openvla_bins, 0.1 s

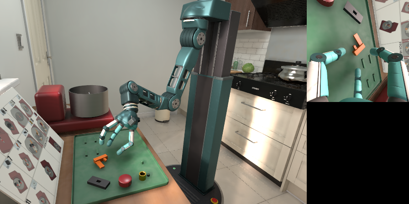R -168 172 708, -53 82 -20, -84 -48 26, 71, tips 0 -44 152, 38 22 152, -39 22 153. Base. Camera 445, 4 -95 -31

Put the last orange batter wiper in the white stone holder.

125 133 126 127 128 128 86 128 131 128 125 126 128 131 127 128 128 128 128
